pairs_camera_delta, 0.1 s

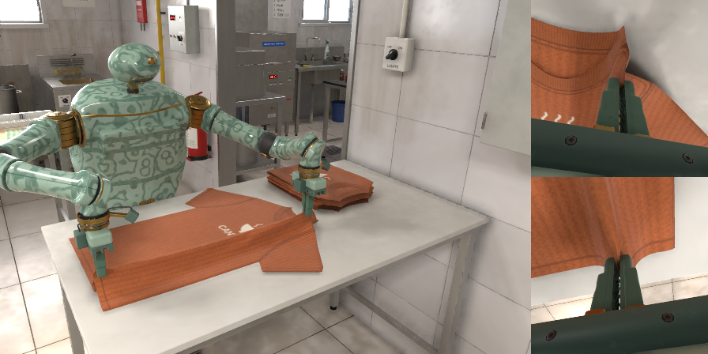R -393 223 1040, -2 94 35, 54 31 -78, 4. L 130 108 1365, -2 94 35, 55 30 -78, 4. Base. Camera 652, 2 -93 -36

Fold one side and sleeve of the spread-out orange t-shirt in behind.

R: position x=-10 y=-27 z=+6 rotation rx=+0.3 ry=+0.0 rz=+0.2 grip=-3 | L: position x=-10 y=-26 z=+6 rotation rx=+0.2 ry=+0.0 rz=+0.2 grip=-4
